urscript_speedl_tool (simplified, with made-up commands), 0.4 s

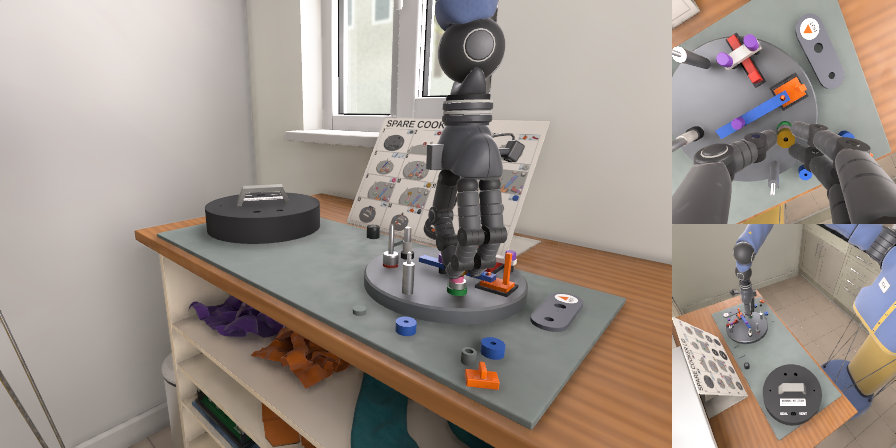R 165 199 530, 1 100 -3, 23 -3 -97, 16, tips 0 -21 177, 15 18 179, -15 17 179. Base. Camera 278, 0 27 96, 100 1 0

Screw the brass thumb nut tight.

speedl(in_tool([0.005, 0.005, 0.001, 0.00, -0.06, 1.87]), a=5)
rq_move(255)
set_thumb([0.000, 0.023, -0.008])
set_index([0.000, -0.014, -0.007])
set_middle([0.000, -0.016, -0.007])
set_base([0.000, 0.000, 0.000])
